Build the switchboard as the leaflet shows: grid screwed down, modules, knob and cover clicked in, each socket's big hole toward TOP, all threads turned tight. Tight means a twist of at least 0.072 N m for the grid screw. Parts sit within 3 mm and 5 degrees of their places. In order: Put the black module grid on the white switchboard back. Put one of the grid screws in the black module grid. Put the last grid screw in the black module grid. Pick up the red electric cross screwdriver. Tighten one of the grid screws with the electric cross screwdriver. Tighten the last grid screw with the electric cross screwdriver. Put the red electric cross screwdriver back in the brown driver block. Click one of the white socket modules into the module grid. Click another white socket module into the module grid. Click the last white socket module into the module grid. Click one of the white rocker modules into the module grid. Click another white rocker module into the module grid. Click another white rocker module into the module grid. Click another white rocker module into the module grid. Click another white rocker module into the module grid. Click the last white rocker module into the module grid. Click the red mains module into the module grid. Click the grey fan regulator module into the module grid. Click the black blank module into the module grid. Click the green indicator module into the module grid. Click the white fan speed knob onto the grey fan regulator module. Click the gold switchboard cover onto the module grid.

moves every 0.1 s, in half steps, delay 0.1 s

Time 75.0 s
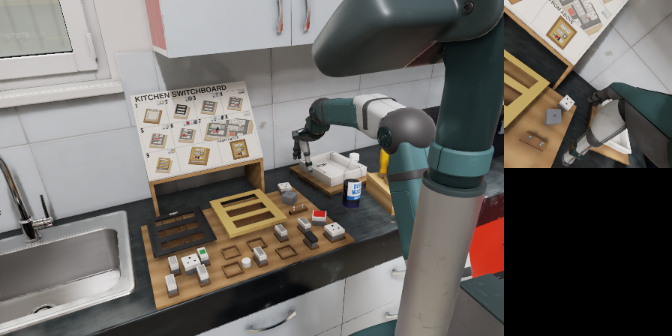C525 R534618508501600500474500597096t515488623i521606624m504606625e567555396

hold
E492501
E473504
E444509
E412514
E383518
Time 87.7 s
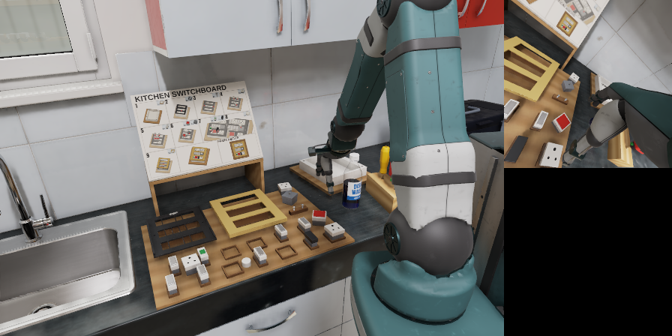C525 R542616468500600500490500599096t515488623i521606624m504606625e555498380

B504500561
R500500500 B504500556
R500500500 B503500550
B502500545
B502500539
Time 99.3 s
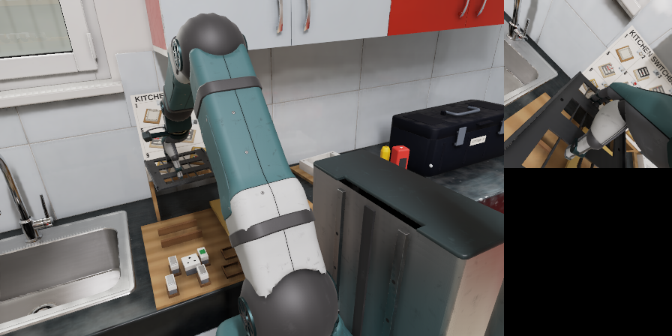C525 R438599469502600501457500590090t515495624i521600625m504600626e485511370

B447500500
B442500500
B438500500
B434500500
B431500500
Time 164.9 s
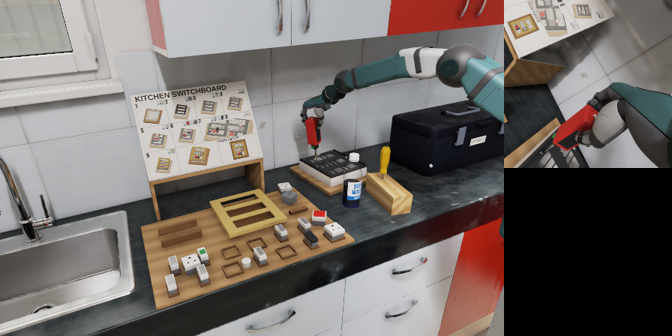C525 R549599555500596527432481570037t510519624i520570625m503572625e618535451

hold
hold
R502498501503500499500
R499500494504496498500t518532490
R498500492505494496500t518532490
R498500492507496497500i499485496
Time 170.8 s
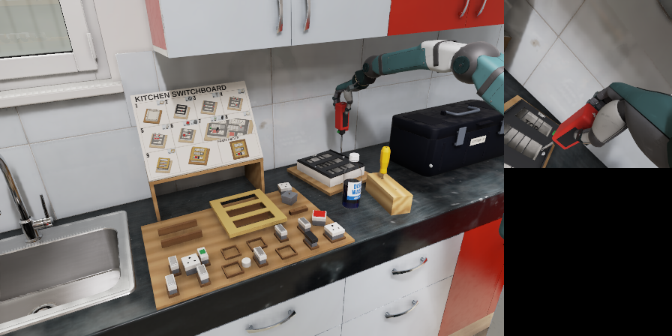C525 R584591576497598521460480589037t513521624i521573625m503573625e632535458

hold
hold
hold
hold
hold
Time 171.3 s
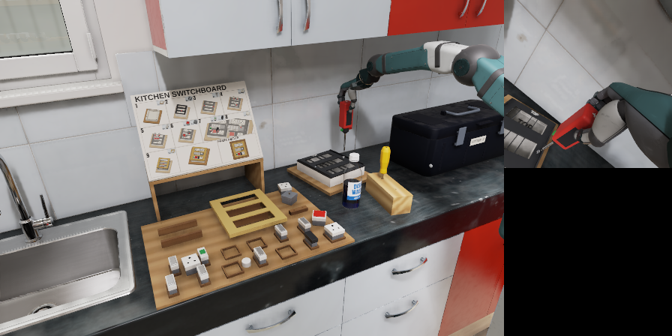C525 R587591578496598521464479591037t513521624i521573625m503573625e633536459

Rt504529491i499481495m501490497
hold
hold
R502508508497502501500
R505518515493506503500
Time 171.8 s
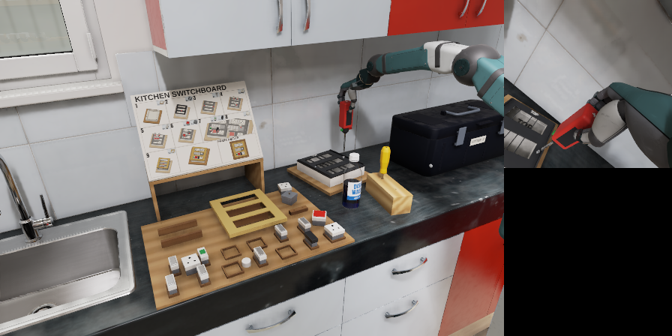C525 R588591578496598521464479591037t514521624i521573625m504573625e633536459

R505528515493506503500
R502524511498504503500
R502518504t504530491
R502510501
R503506499
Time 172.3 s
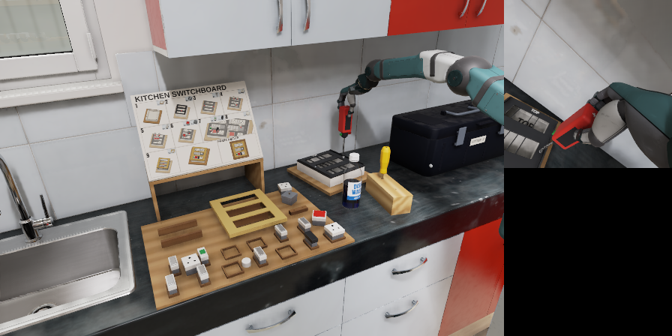C525 R588597581494598517468482593037t514521624i521573625m504573625e633543463

hold
R500506500498500499500
hold
hold
hold
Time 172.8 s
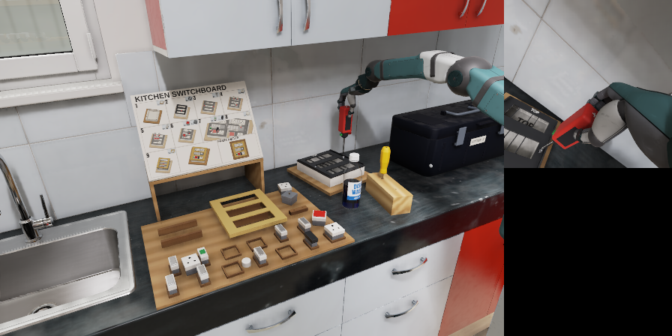C525 R588597581494598517468482593037t514521624i521573625m504573625e633544463

hold
hold
R500508500
R500510500
hold
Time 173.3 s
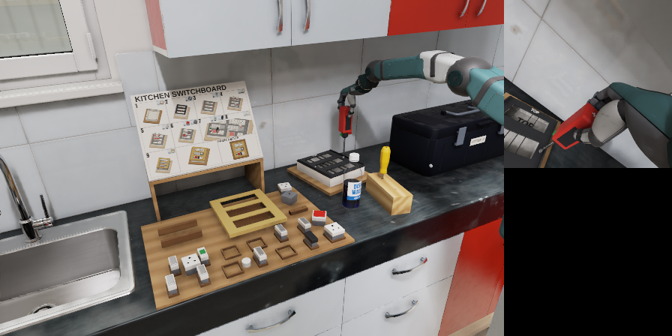C525 R588597581494598518468482593037t514521624i521573625m504573625e633544463

Rt505531491i499480495m500489497
hold
hold
hold
hold
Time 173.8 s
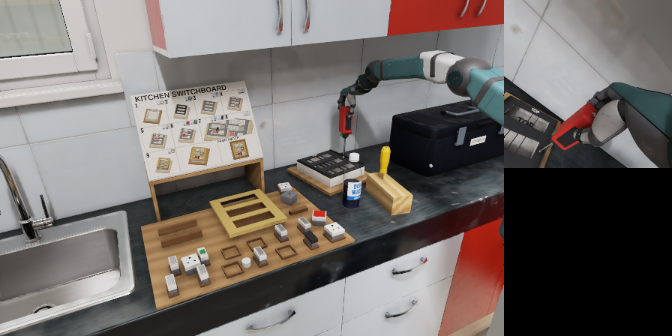C525 R588597581495598517467482593037t515521624i521573625m504572625e633544463

hold
R500510500
Rt503530491i499481495m500490497
hold
hold
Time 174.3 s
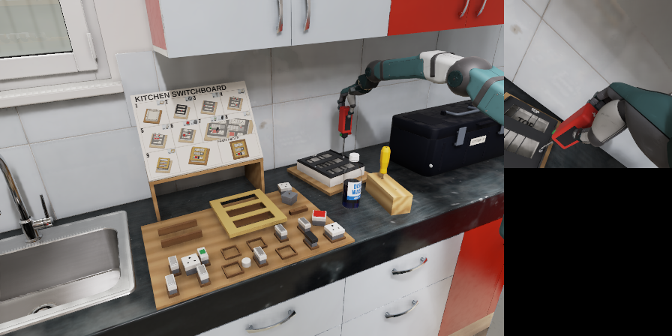C525 R588597581494598517468482593037t516521624i521573625m504572625e633544463

hold
hold
hold
hold
hold
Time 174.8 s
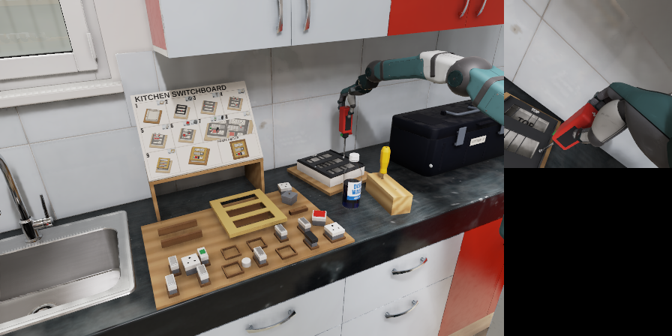C525 R588597581495598517467482593037t516521624i520573625m503572625e633544463

R500510500t502531491i500480495
hold
hold
hold
hold
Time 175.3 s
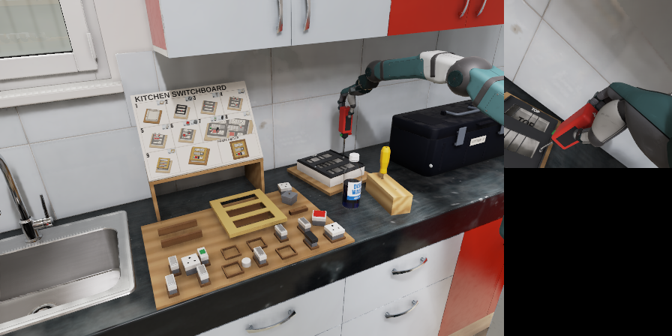C525 R588597581495598517468482593037t515521624i521573625m503572625e633544463

Rt502530491
hold
hold
R500510500t502529491i499481495m501490497
hold
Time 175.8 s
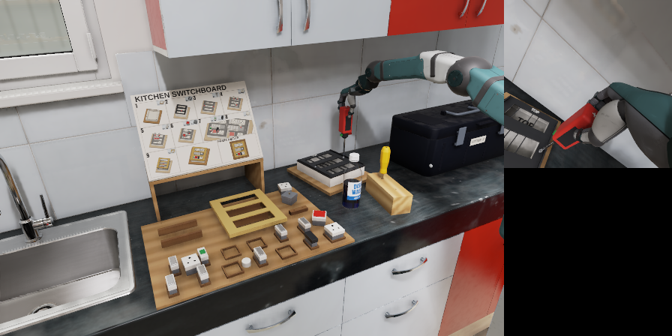C525 R588597581494598518468482593037t514521624i521573625m503572625e633543463

hold
Rt503530491i500480495
Rt503531490m501489496
hold
hold
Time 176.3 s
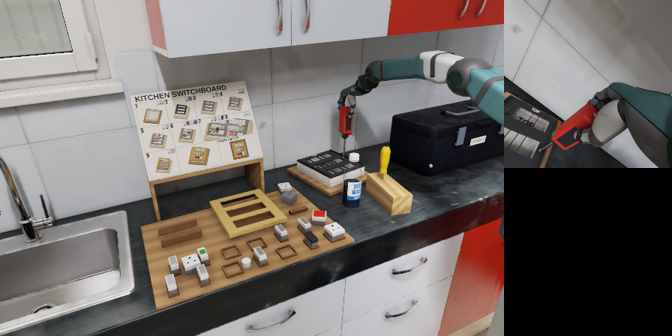C525 R588597581495598517467482593037t514521624i520573625m504573625e633544463

hold
Rt504532489i499479494m500488496
hold
hold
R500510500
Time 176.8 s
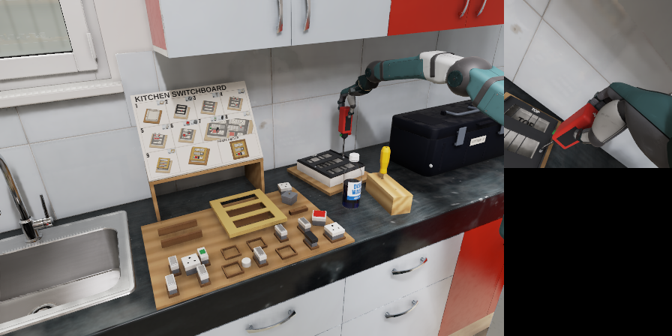C525 R588597581494598517468482593037t514521624i520573625m504573625e633544463

Rt504534488i500477493
hold
hold
hold
hold
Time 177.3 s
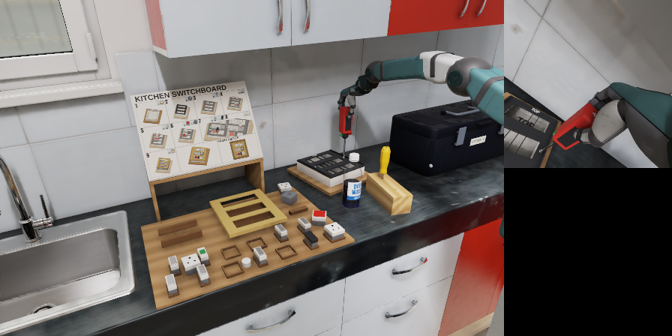C525 R588597581494598517468482593037t514521624i520573625m504573625e633544463

hold
hold
hold
hold
hold
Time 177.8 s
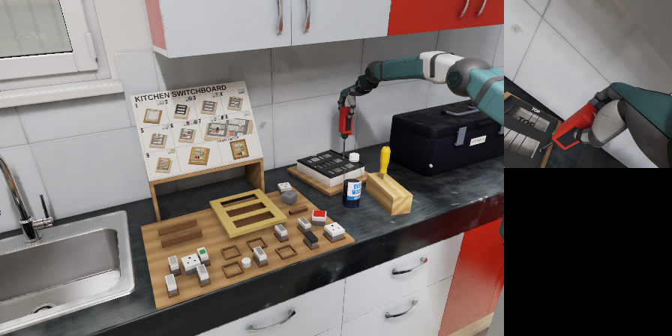C525 R588597581495598517467482593037t514521624i520573625m504573625e633544463

hold
hold
hold
hold
Rt503533489i501478494
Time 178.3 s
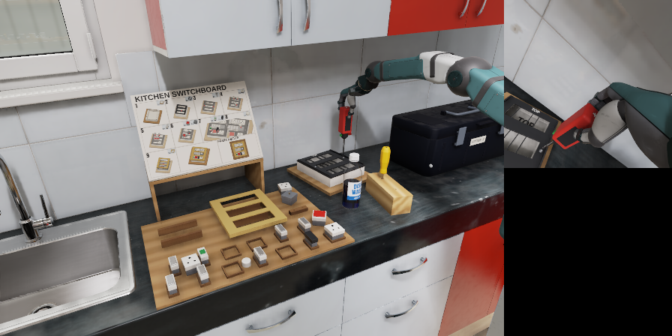C525 R588598581494598517468482593036t514521624i520573625m504573625e633544463

hold
hold
hold
hold
Rt503532490i499479495m500489497
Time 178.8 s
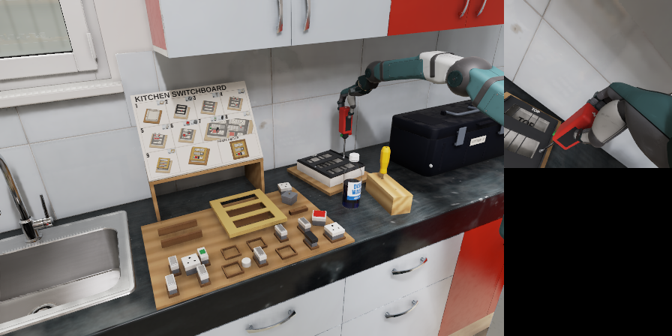C525 R588598581494598517467482593037t514521624i521573625m504573625e633544463

hold
hold
Rt504530490i499480494
Rt504529492i499481495m500489497
Rt504528492i499482495
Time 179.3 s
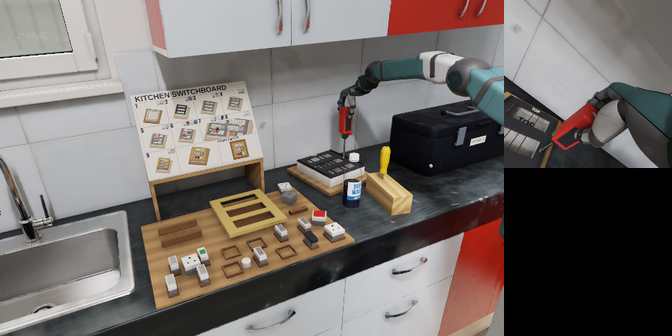C525 R588598581495598517468482593037t514521624i521573625m504573625e633544463

hold
hold
hold
Rt504530491i499481495
hold
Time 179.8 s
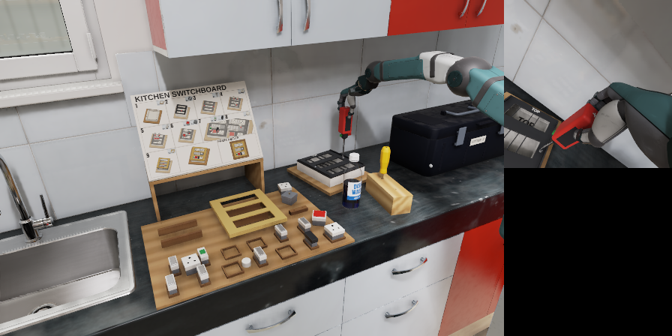C525 R588598581494598517468482593037t514521624i521573625m504573625e633544463

hold
hold
hold
hold
hold
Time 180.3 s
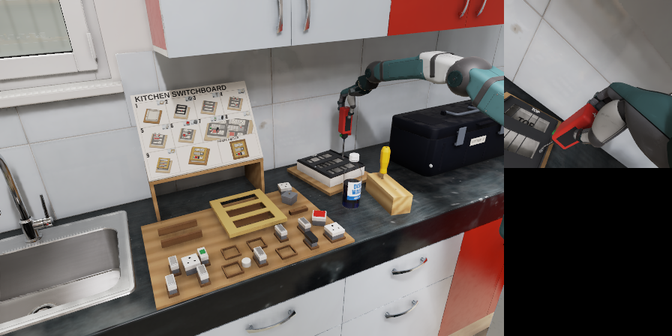C525 R588598581494598517468482593037t514521624i520573625m504573625e633544463

hold
hold
hold
hold
hold
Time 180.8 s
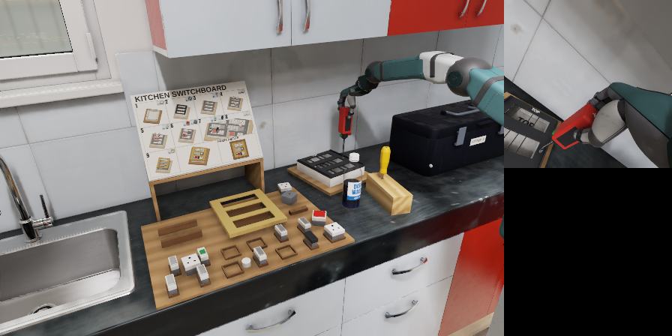C525 R588598581494598518467482593037t514521624i520573625m504573625e633544463

hold
hold
hold
hold
hold
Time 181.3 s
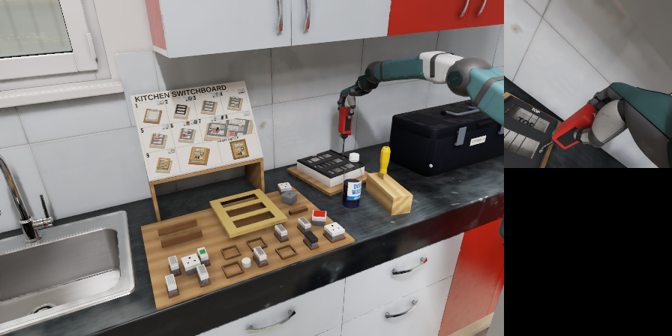C525 R588598581494598518467482593037t514521624i520573625m504572625e633544463

hold
hold
hold
R500510500
hold
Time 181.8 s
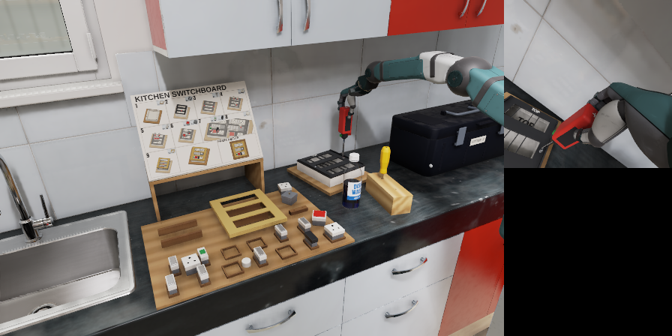C525 R588598581494598518467482593037t515521624i520573625m504572625e633544463

hold
hold
hold
hold
hold
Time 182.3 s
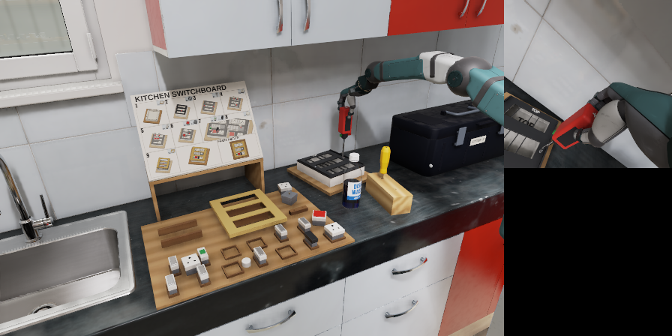C525 R588598581494598518467481593037t515521624i520573625m504572625e633544463

hold
hold
hold
hold
hold
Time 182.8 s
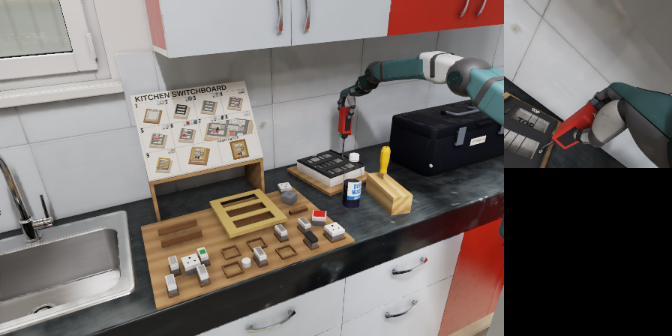C525 R588598581494598518468481593037t515521624i520573625m504572625e633544463

hold
hold
hold
hold
hold
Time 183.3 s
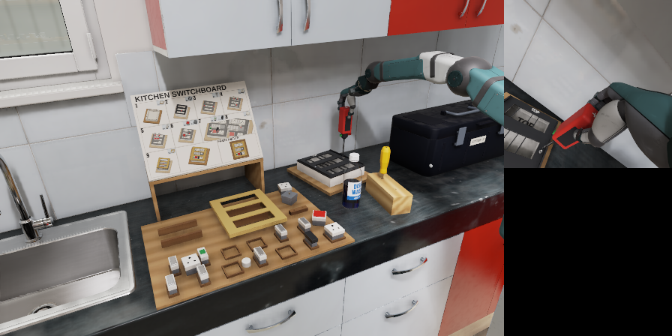C525 R588598581494598518468481593037t515521624i520573625m504572625e633544463

hold
Rt502530491i500480495
hold
hold
hold
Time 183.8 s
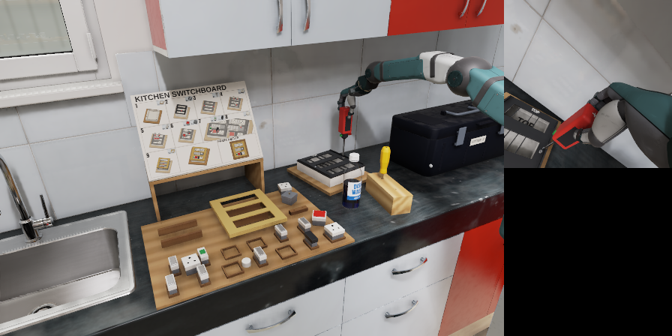C525 R588598581494598518468481593037t514521624i521572625m504572625e633544463

hold
hold
hold
hold
hold
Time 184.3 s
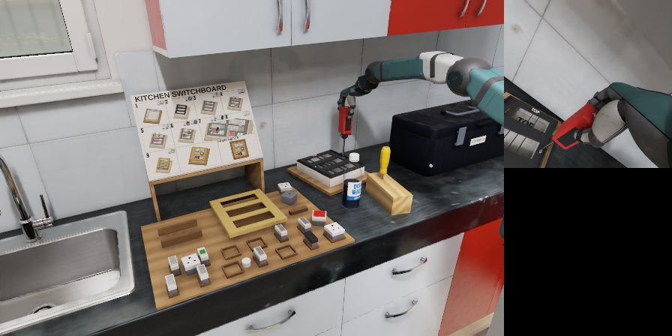C525 R588598581494598518468481593037t514521624i521572625m504573625e633544463

hold
hold
hold
hold
hold
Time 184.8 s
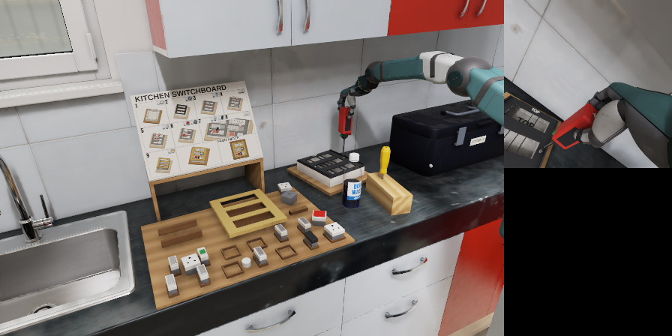C525 R588598581494598518468481593037t514521624i521572625m504573625e633544463

hold
hold
hold
hold
hold
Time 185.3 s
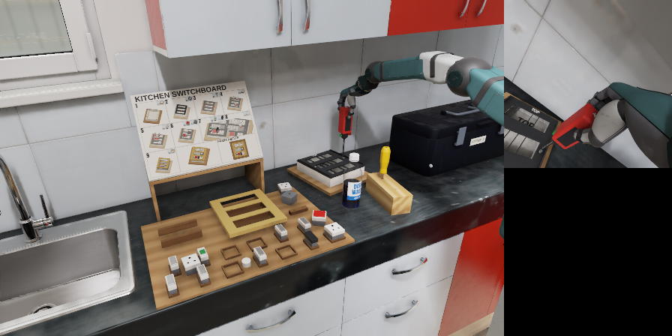C525 R588598581494598518468481593037t514521624i521572625m504573625e633544463

hold
hold
hold
hold
Rt504530491i499481495
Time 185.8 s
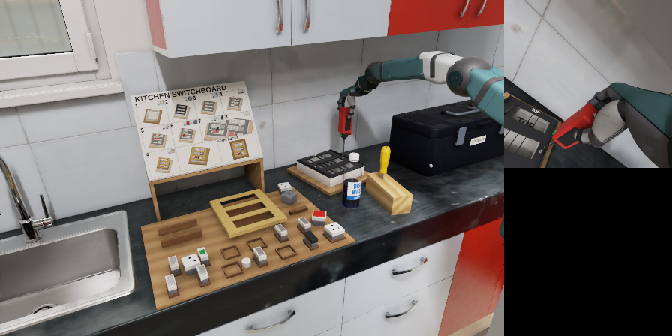C525 R588598581494598518468481593037t514521624i521572625m504572625e633544463

hold
hold
hold
hold
hold
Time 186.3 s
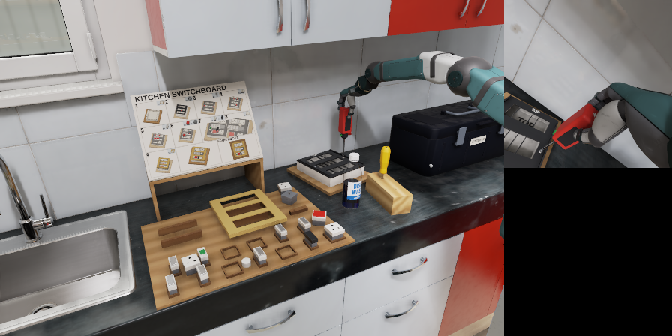C525 R588598581494598518468481593037t514521624i520573625m503572625e633544463

hold
hold
hold
hold
hold
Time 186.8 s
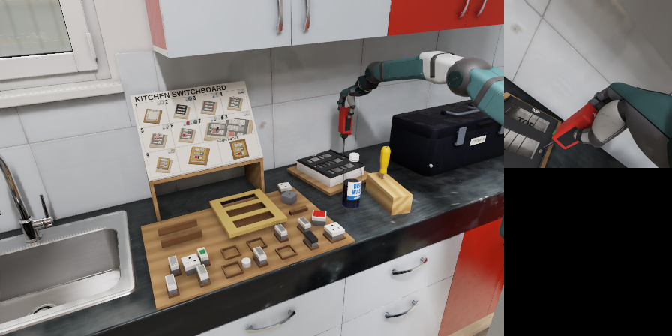C525 R588598581494598518468481593037t514521624i520573625m503572625e633544463

hold
hold
hold
hold
hold
